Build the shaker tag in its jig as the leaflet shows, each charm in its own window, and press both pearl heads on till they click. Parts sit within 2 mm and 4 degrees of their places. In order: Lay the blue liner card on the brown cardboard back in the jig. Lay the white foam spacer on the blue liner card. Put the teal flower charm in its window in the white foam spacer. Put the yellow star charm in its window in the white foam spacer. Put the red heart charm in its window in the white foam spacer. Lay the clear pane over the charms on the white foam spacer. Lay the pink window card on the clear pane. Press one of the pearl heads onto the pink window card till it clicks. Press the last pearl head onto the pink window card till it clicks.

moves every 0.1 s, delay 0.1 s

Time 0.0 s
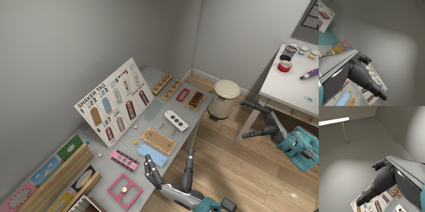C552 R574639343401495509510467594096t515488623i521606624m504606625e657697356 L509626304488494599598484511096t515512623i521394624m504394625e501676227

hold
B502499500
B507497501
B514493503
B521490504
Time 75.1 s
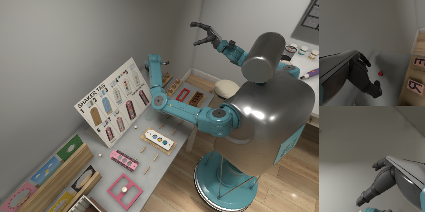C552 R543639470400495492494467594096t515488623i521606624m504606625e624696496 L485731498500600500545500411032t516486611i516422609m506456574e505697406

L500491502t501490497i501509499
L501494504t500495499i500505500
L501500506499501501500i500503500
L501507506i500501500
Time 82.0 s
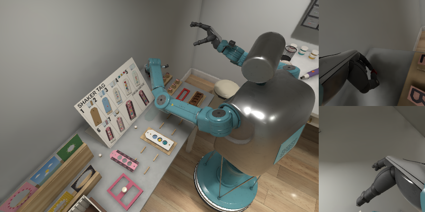C552 R543639470400495492494467594096t515488623i521606624m504606625e624696496 L483741501500600500548500412004t518468606i519441608m506457568e509700409

L501466490e488487490
L501457486500501500500
L502455479501504502500
L503460473502508505500
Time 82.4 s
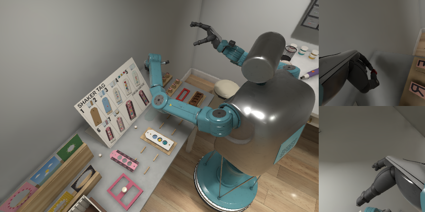C552 R543639470400495492494467594096t515488623i521606624m504606625e624696496 L484728498500600500548500412004t518468606i519441608m506457568e505695406

L504473470502512508500
L504486470503514509500t499498499i500504498
L504494470503515510500m500499499
L503497470503516510500t500497499i501505498m500499498
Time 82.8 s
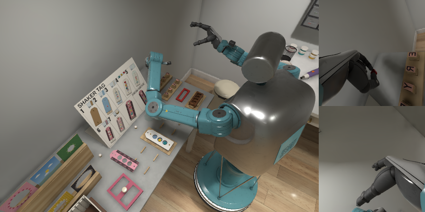C552 R543639470400495492494467594096t515488623i521606624m504606625e624696496 L485716486489599505533509406004t518468606i518441608m506457568e497695393

L504497470503516510500
L504498470503515510500m500500498
L504498470503515510500
L503498470503516510500
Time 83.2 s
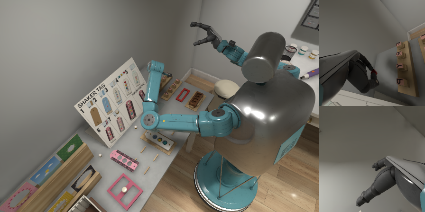C552 R543639470400495492494467594096t515488623i521606624m504606625e624696496 L486714474476596514509517402004t518467607i518442608m506456566e493697376

L504498470502516509500e495491458
L504498469502516509500
L503498468502516508500
L503498468501517507500
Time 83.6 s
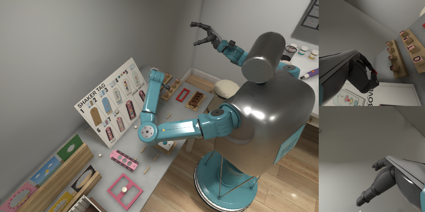C552 R543639470400495492494467594096t515488623i521606624m504606625e624696496 L488713461466591524484520403004t518467607i519442608m506456565e491694358

L502498467500517506500
L502500466499518505500
L502500466498518504500
L502500467497518504500
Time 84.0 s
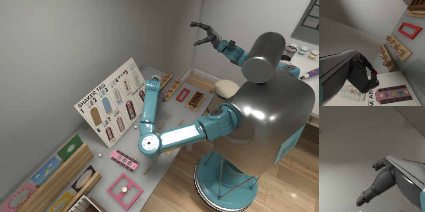C552 R543639470400495492494467594096t515488623i521606624m504606625e624696496 L489712447465587534458518411004t518467607i519442608m506456565e493687340

L502501467495518503500
L501501467494518501500
L501501468493518500500
L501502468492518499500
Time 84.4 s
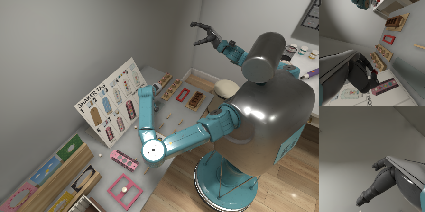C552 R543639470400495492494467594096t515488623i521606624m504606625e624696496 L490712433470588537436510424003t518467607i519442608m506456565e497679329

L501502469492517498500
L501502470491516498500
L501503471489516498500
L501504472488516497500
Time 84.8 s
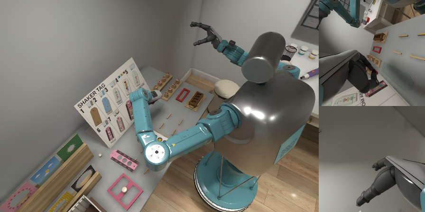C552 R543639470400495492494467594096t515488623i521606624m504606625e624696496 L492713420480592534419504441003t518467607i519442608m506456565e499674325

L501504473488516497500
L501503473488515497500
L502503473488515497500
L502504473488515497500
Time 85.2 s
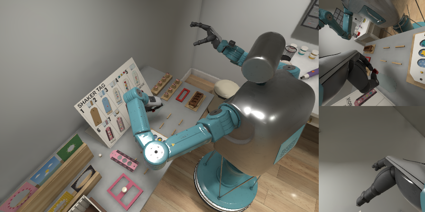C552 R543639470400495492494467594096t515488623i521606624m504606625e624696496 L493715408490597522408500461003t518467607i519443608m506456565e498676326

L501506472488515497500
L501510471488515497500
L502520470489514497500
L502531471491512498500
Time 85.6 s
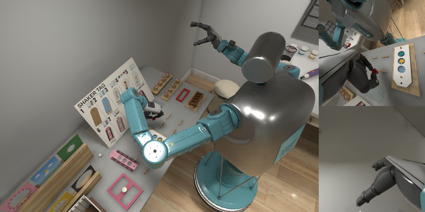C552 R543639470400495492494467594096t515488623i521606624m504606625e624696496 L494717396498600508402499482003t518467607i519443608m506456565e497678328

L502539475495507499500i500503498
L502541482t500498498i500502499
L501533488499500500500m500500501
L500522493t500498498i501503498
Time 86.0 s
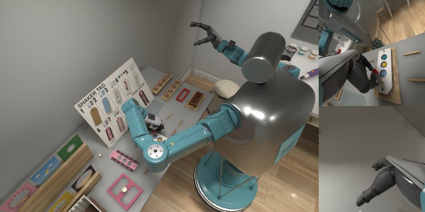C552 R543639470400495492494467594096t515488623i521606624m504606625e624696496 L495732385500600500400500494003t518467607i518442608m506456565e499676325

L500511496
Lt500500499i501503499
Lm500500501
Lm500500502
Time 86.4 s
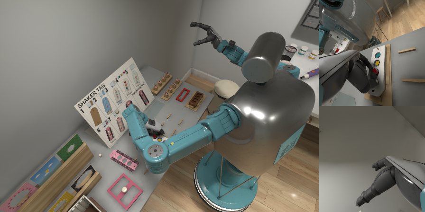C552 R543639470400495492494467594096t515488623i521606624m504606625e624696496 L495738383500600500400500493003t518466606i519442608m506456566e500676324

hold
hold
L500500501500502500500
L500500503500505500500
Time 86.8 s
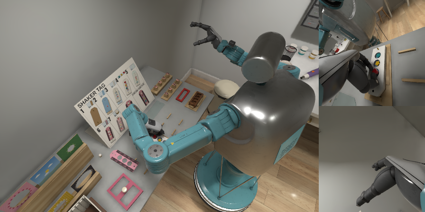C552 R543639470400495492494467594096t515488623i521606624m504606625e624696496 L495738383500600500400500493003t518467606i519442609m506456568e500676324

L500501504500506500500
L500502503501506501500
L500503501501504501500
L500504501500502500500
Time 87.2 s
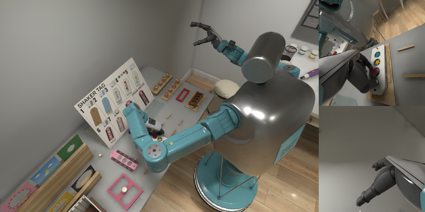C552 R543639470400495492494467594096t515488623i521606624m504606625e624696496 L495739384500600500400500501003t518467606i519442609m506456568e499678326

L500506500
L500506500
L500499500
L500497501
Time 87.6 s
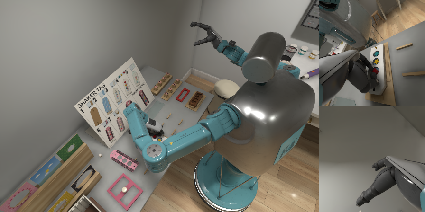C552 R544639470400495492494467594096t515488623i521606624m504606625e624696496 L495740384500600500400500503003t519467605i519442609m506456568e498679326

hold
hold
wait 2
L500500500502500500500
L500500499505499500500
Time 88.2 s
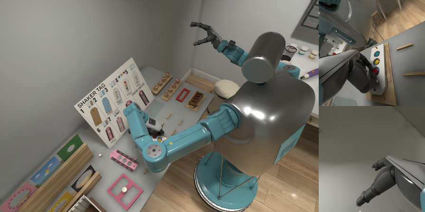C552 R543639470400495492494467594096t515488623i521606624m504606625e624696496 L495739384500600500400500503003t518467605i519442609m506456568e498679326

L500500498507499500500
L500500498508499499500
L500501499507499499500
L500503499504499500500
